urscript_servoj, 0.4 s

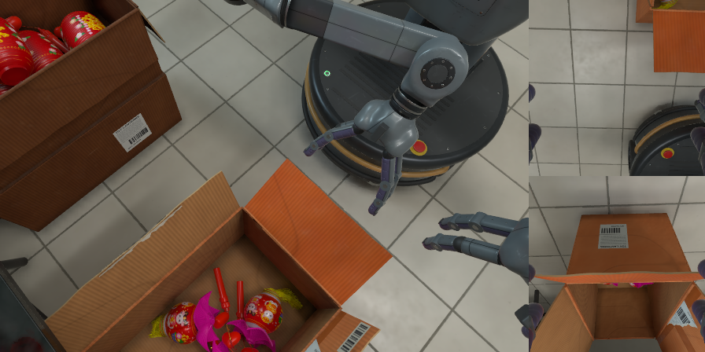R joints 66 21 -94 130 35 -104 14, 469 94 437, 52 0 -85, 0 100 0, 151, tips 22 -87 176, 22 87 176, -22 87 176, -22 -87 176. L joints 38 71 -19 127 90 -115 136, 508 359 583, 0 0 -100, 0 -100 0, 151, tips 22 88 176, 22 -88 176, -22 -88 176, -22 88 176. Torso joints 137. Camera 794 147 1121, -27 -23 -93, -71 70 3
servoj([1.1605, 0.3739, -1.6403, 2.2697, 0.6032, -1.8071, 0.2384]) # right
rq_move(0) # right
set_thumb([0.022, -0.087, 0.176]) # right
set_index([0.022, 0.087, 0.176]) # right
set_middle([-0.022, 0.087, 0.176]) # right
set_ring([-0.022, -0.087, 0.176]) # right
servoj([0.6617, 1.2441, -0.3278, 2.2135, 1.5728, -2.0110, 2.3725]) # left
rq_move(0) # left
set_thumb([0.022, 0.088, 0.176]) # left
set_index([0.022, -0.088, 0.176]) # left
set_middle([-0.022, -0.088, 0.176]) # left
set_ring([-0.022, 0.088, 0.176]) # left
set_torso([0.137])

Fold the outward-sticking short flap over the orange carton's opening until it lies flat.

servoj([1.1400, 0.2719, -1.7250, 2.2364, 0.5086, -1.8460, 0.3213]) # right
servoj([0.6606, 1.2450, -0.3266, 2.2135, 1.5735, -2.0096, 2.3721]) # left
